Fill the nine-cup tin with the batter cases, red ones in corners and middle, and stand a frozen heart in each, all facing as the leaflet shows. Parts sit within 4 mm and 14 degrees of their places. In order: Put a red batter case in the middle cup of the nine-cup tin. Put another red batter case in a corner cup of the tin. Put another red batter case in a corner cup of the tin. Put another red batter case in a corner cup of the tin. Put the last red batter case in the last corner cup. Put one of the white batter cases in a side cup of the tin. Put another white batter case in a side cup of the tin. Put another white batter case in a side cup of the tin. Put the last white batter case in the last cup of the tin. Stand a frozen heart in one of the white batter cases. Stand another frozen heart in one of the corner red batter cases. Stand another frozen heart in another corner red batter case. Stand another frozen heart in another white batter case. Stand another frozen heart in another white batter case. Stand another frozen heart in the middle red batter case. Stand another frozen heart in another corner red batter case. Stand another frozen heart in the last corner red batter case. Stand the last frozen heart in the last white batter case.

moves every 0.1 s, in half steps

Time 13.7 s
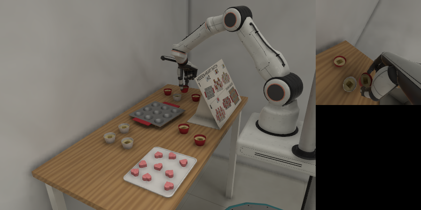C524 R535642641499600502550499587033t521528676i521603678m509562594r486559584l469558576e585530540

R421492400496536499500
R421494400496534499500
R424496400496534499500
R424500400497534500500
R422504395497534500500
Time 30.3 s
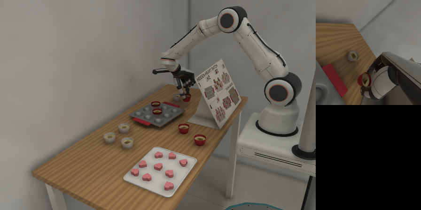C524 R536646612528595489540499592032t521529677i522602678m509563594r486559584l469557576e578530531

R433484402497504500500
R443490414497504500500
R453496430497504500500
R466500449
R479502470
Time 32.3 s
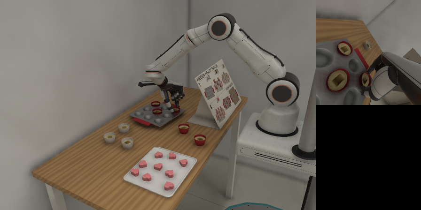C524 R519657589528595487542500591032t522529677i522602678m509563594r486559584l469557576e567536525

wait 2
R504504498t500502500i500497500
R504506498t500500499i500500501
Rt500499500i500501500
R506502497t500499500i500502500
R504488498t500498500i500503499
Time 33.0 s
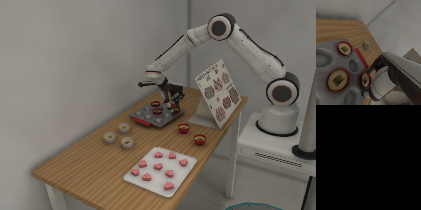C524 R519657588528595487542500591035t521528677i521604678m509563594r486559584l469557576e567536525

R501472493500502500500t500497500i500503500
R487458467503512506500t500492500i500509500m500499504r500499503l500499502
R473458434505524510500t500490500i500511500m500499507r500497505
R471472405509530514500i500508500m500500508r500497505l500499502
R479484388510534515500m500500507r500498504l501500502
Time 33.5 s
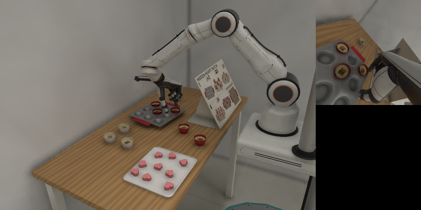C524 R513648572517598489558499581051t521517677i521616678m509562602r486556589l469556579e569531518

R494488377510536515500t500499500r500500503l501500502
R510490378512536517500r500500503l501500502
R533492386512536514500m500500501r500501502l500500502
R550492399510538510500r500501502l500500502
R562496424507536507500l500500503
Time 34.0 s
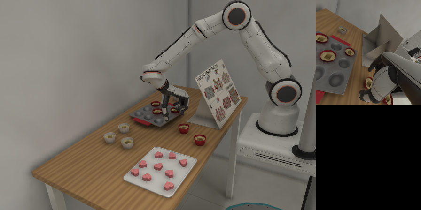C524 R519646542501600499583500556051t521516677i521616678m509562605r486557593l469556582e575523505

R566502452504530504500l501500502
R553504478500520500500l501500502
R537502493499512499500
R520500499499506499500l500499501
R510500501
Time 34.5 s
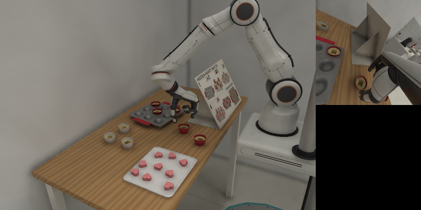C524 R529647538499600501590500544051t521516677i521616678m509562605r486557593l469555585e581519503

R504500501499502499500
hold
hold
R500516500t500503500i500497500
R500536500t500505500i500495500
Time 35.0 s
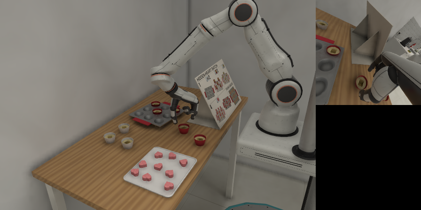C524 R529649538500600500590500544050t521517677i521615678m509562605r486557593l469555585e580519503

R500542500t500505500i500495500
R500536500t500505500i500495500
R501524501t500504500i500495500
R503516500t500504500i500495500
R503508500t500504500i500495500
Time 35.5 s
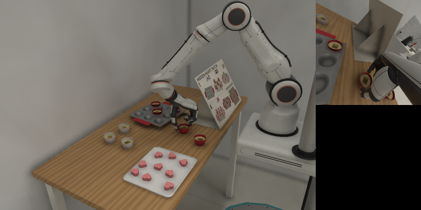C524 R529658538500600500590500544038t521525677i521606678m509562605r486557593l469555585e575523504

Rt500504500i500495500
Rt500505500i500496500
Rt500501500i500501500
Rt500503500i500497500m500500499r500500499l501500499
Rt501504499i501495499m500500495r500500496l501501496
R503496500t501505499i501494499
R501482501t500506499i500494499m500500495r500500496l501501496
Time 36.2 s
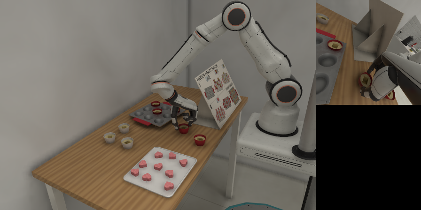C524 R529658538500600500590500544034t522528676i522603678m509562601r486557590l470556582e575523504

R496466504500496500500m500500496r500500496l501501496
R464454518500486500500m500500496r500501496
R429450535500474500500m500500496r500501497l500501497
R406458554500464500500
R401470566500460500500r499502498
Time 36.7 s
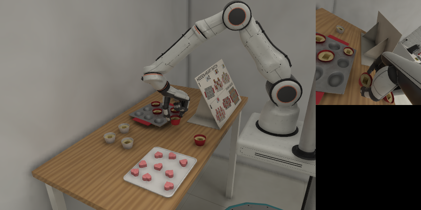C524 R518648543500600500583500556033t521528676i521603678m509562595r486558585l470557577e574524505

R411482567500464500500
R427490558501470501500
R452496540503478503500
R471498522502486504500
R486500512502492504500
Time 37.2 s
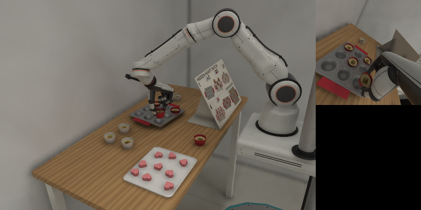C524 R497644558501600499564500577033t521528676i521603678m509562594r486559584l469558576e567530508

R496500504
hold
R501498501
hold
hold
R503520500
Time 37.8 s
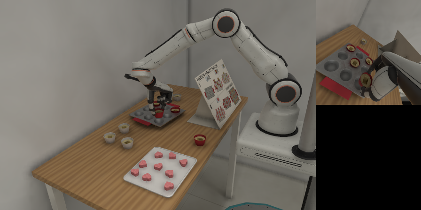C524 R496645559500600500563500578033t521528676i521603678m509562594r486559584l469558576e567530508

R504540501
R504546501500498500500
R501536501
R503526500
R501518501
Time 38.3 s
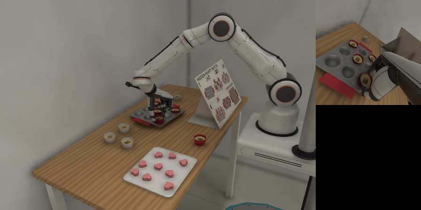C524 R496655559500600500562500578033t521528676i521603678m509562594r486559584l469558576e563534509

R503510500
R503506500
hold
hold
R503502500t500503500i500497500
Rt501500500i500499500
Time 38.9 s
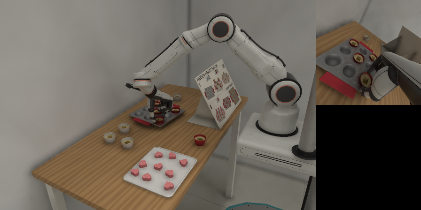C524 R496657559500600500562500579033t521528676i521603678m509562594r486559584l469558576e563534509

Rt500499500i500501500
R503500500t500498500i500502500
R503488500t500497500i500502500
R507472495t500496500i500503500
R525462476500502500500t500492500i500509500m500500504r500499503l500499502
R548466454499504499500t500492500i500510500m500500507r500497505l500498505
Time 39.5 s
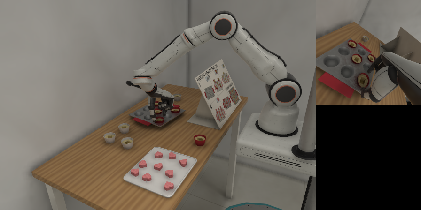C524 R497653558500600500562500578039t521524676i521607678m509562595r486559584l469558576e566531508

R567478434m500500508r500497505l501498506
R576490424500502497500m500500506r500498504l501499505
R581496422500502497500i501501500r500500503
R582498421m500500502
R582496421497502497500r500501502l501500501
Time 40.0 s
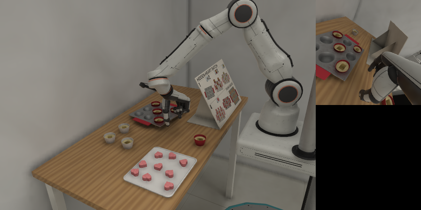C524 R516649539500600500564500577051t521517676i521616678m509562604r486556591l470555584e580519499

R582492421r500501502
R583490422499498499500
R582492423
R574492435499496499500
R559494448499496499500
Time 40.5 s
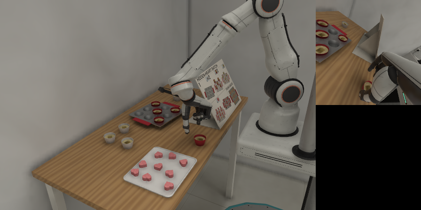C524 R540647516499600501562500578051t521517676i522616678m509562605r486557593l470555584e597511492

R542498463499498499500
R525498479
R514498491
R506500497499500499500
hold
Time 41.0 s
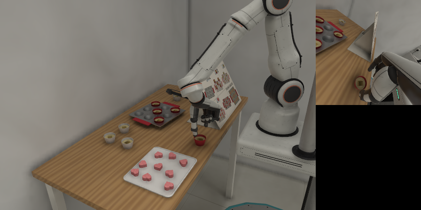C524 R546647510500600500561500579051t521517676i522616678m509562605r486557593l470555584e602510491

hold
hold
hold
hold
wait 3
R499518501t501506500i500495500
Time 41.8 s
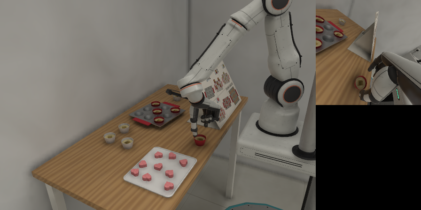C524 R546648510500600500561500579051t521517676i522616678m509562605r486557593l470555584e601510491

R497536503
R499542501i500495500
R500534500t500504500i500495500
R501524501i500495500
R501516501t500504500i500495500
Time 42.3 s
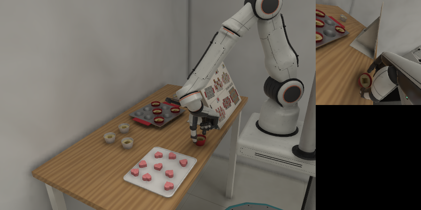C524 R545657510500600500561500579038t521525676i522607678m509562605r486557593l470555584e593513489

R501508501t500504500i500495500
R501502501t500504500i500495500
R501500501t500504500i500495500
Rt500501500i500498500
Rt500504499i500496499m500500497r500501498l500501498
Rm500499495r500500496l501500496
R501496501t500506499i500495499r500500496l501500496
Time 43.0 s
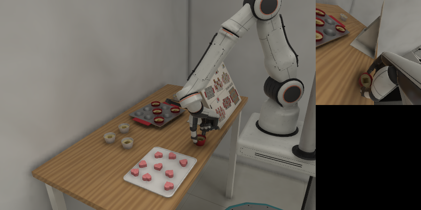C524 R545658510500600500561500579033t521528676i522603678m509562602r486557591l470556582e592513489

R501484501m500500495r500500496l501501496
R496468507500498500500m500500496r500500496l500501497
R471456528500490500500m500500496r500501496l500501497
R443452553500480500500m500501497l500501497
R419460572500472500500
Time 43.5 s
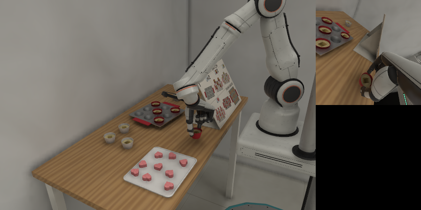C524 R541651514500600500557500582033t521528676i521603678m509561596r486558585l470557577e596511492

R410470583500470500500t501505500r499502499
R406478587503468500500
R406482587503466503500
R406488587503466503500
R406490587503466503500
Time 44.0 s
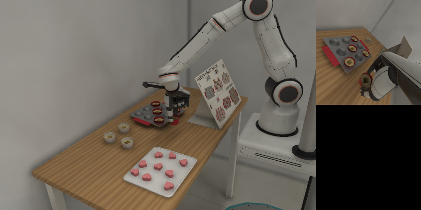C524 R513644539501600499527501596033t522528677i521603678m509562595r486559584l469558576e588515498

R404492588503466503500
R404492588503464503500
R407496588502464504500
R408498587502464504500
R410502588503462506500
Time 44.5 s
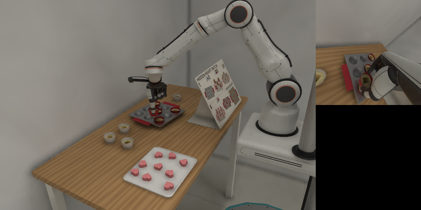C524 R487643563502600499494501600033t522528677i521603678m509562595r486559584l469558576e577522508

R413504585503462506500
R428506575503468506500
R441506560502474504500
R459504541502480504500
R476502526503488506500
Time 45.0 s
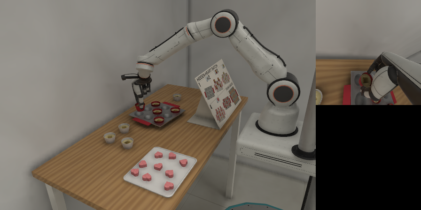C524 R468644581502600499467502594033t522528677i521603678m509562595r486559584l469558576e568532517

R489500512503494506500
R497500503t499505499m500500499
hold
hold
hold
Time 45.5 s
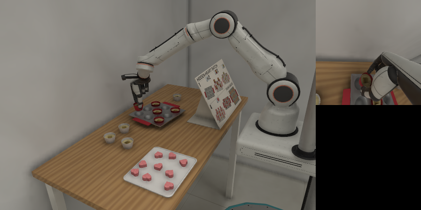C524 R466645583500600500465500594033t521528676i521603678m509562594r486559584l469558576e568532518

hold
hold
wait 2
R504518498
R503538497
R501546499
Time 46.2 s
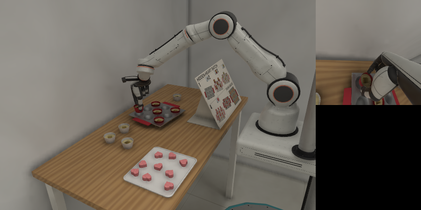C524 R467649582500600500465500594033t521528676i521603678m509562594r486559584l469558576e566534519

R500536500
R503528500
R503518500
R503510500
R503504500
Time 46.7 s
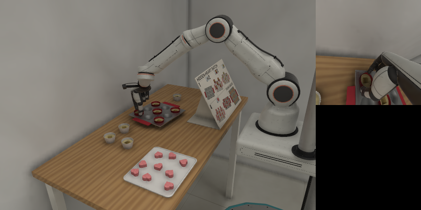C524 R466657582500600500465500594033t521528676i521603678m509562594r486559584l469558576e564537520

R503500500
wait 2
R503502500t500503500i500498500
Rt500501500i500500501
Rt500499500i500501500
R503500500t500499500i500502500
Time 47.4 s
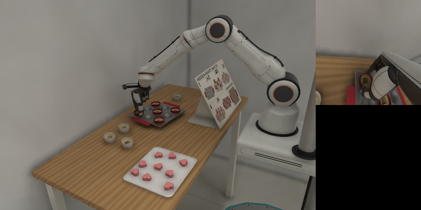C524 R466657582500600501465499593034t520527677i521603678m509562594r486559584l469558576e564537519

R503488500t500498500i500503500
R500472497499498499500t500497500i500504500
R489462474499486499500t500492500i500509500m500499504r500500503l500499502
R477464443500472500500t501491500i500510500m500499508r500498506l501498506
R467476418500462500500t501494500m500500508r500498507
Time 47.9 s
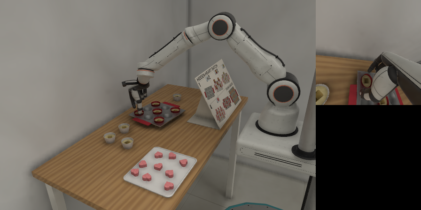C524 R463650576500600501455500589047t521519677i521613678m509561598r486558587l469556579e566533517

R461490407499458501500m500500506r500498505l501499505
R460492402499456501500m499500504r500500503
R464490404497458500500r500500502l500500502
R470488415497464500500
R476490432499470501500r500500501
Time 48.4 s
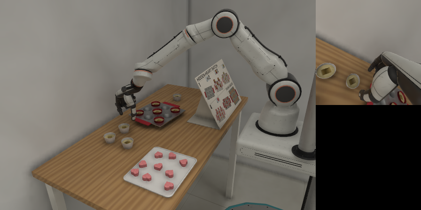C524 R453648551501600501424500565050t521517677i521616678m508561605r486557593l469555584e567530510

R484494452499478501500
R492498471496486502500
R497500486
hold
hold
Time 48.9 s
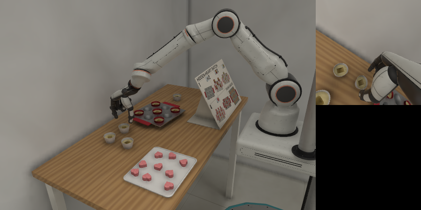C524 R450647543500600500417500556050t521517677i521616678m508561605r486557594l469555584e567530508

R503498500500500500500
hold
hold
R503516503t500503500i500497500
R503534503t500505500i500495500
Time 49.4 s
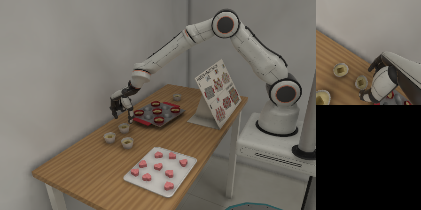C524 R450649543500600500417500556050t521517677i521615678m508561605r486557594l469555584e566531508

R503542503t500505500i500495500
R503534503t500504500i500495500
R504524501t500504500i500495500
R503514500t500504500i500495500
R503508500t500504500i500495500
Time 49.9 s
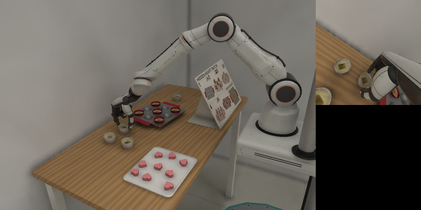C524 R450657543500600500417500556038t521525677i521607678m508561605r486557594l469555584e563534509

Rt500504500i500495500
Rt500505500i500495500
Rt500505500i500495500
Rt499500500i500499500
Rt500503499i500496499m500501499r500500499l501500499
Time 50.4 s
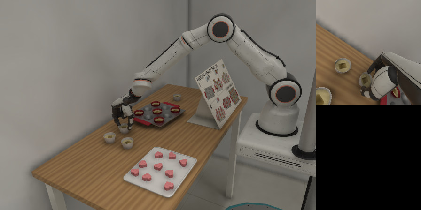C524 R450658543500600500417500556032t521529677i522603678m508561605r486557594l469555584e563534509

Rt500504499i500494499m501500496r500500496l501501496
Rt501506499m501500495
Rm500500495r500500496l501501496
R503498503m500500495r500500496l500501497
Rm500500496r500501496l500501497
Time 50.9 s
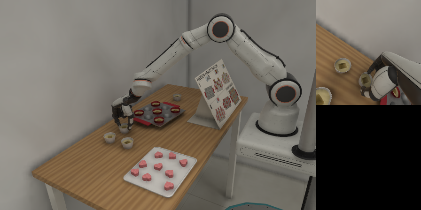C524 R450658543500600500417500556031t521529676i521602678m509562599r486557589l470557580e563534509

Rm500501497r500501497l500501497
hold
Rm500501499r500502498
R503488500
R503474500
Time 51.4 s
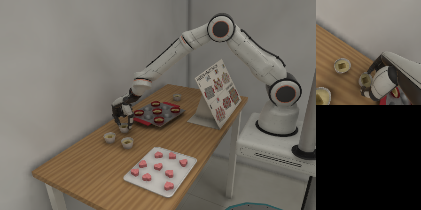C524 R450658544500600500417500556032t521529676i521602678m509563595r486559584l470558576e563534509

R511456518500508500500
R526446549500524500500
R541446576500536500500
R552458594500544500500
R555470603500550500500
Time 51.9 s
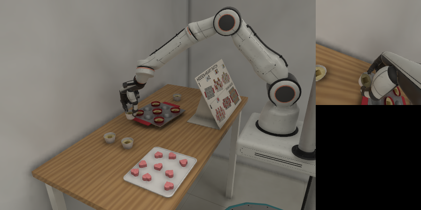C524 R459645561499600500437500578032t521529676i521602678m509563595r486560584l470558576e569529511

R556476607500552500500
R558484605501550499500
R559492607503548497500
R555500600503544497500
R547508585501538499500
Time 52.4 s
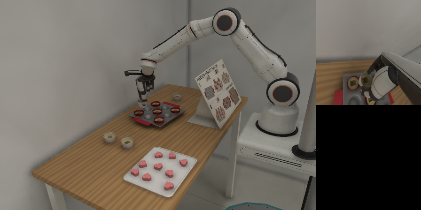C524 R474642589499600499477501597032t521529676i521602678m509563595r486560584l470558576e571530519

R536510564501530499500
R526510540503520497500
R514506521503510497500
R506504508501504499500
hold
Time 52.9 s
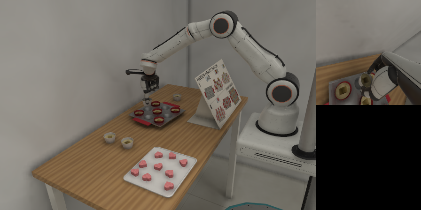C524 R479645597500600499491501600032t521529676i521602678m509563595r486560584l470558576e569533523

hold
R501498499503500500500
hold
R503498500
R503508500
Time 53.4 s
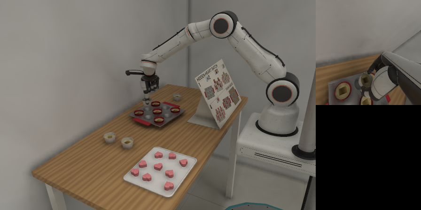C524 R478645598500600501491499600032t521529676i521602678m509563595r486560584l470558576e569533523

R503526500
R501538499
R501540499
R504532498
R504522498
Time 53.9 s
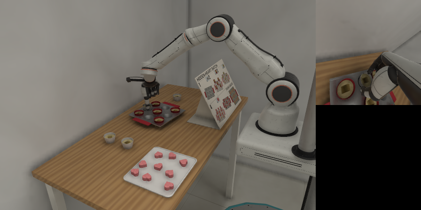C524 R479655597501600500491500600032t521529676i521602678m509563595r486560584l470558576e566537524

R503512500
R501506501
hold
R501498499
R501498499t499505500m500500499
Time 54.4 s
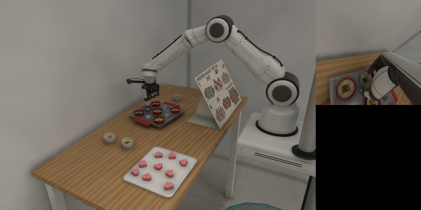C524 R479656597500600501491499600032t521529676i521602678m509563595r486560584l470558576e565538525

hold
hold
R503500500t500502500i500497500
Rt501500500i500499500m500500501
Rt501499500i500501500
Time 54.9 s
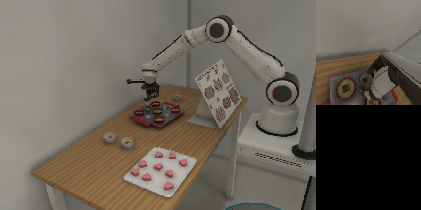C524 R479657597500600501491499600033t521528677i521603678m509563594r486560584l470558576e565538525

R501494499t500498500i500502500
R501482499i500503500
R500468494t500497500i500503500
R483460468500488500500t500492500i500508500m500499504r500499503l500499502
R464464436499476499500t500490500i500511500m500499507r500498506l501497504
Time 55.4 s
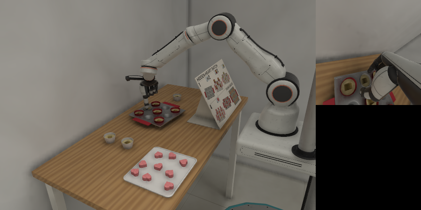C524 R477651594500600501487499599040t521524677i521608678m509563596r486559585l469558576e567535523

R451476411499468499500m500499508r500498507l501498504
R445490400500464500500i500504500r500499506l501498504
R442496395500462500500m500500503l500500503
R444498396499462501500m500500502
R442500395497462500500r499500501l500501502
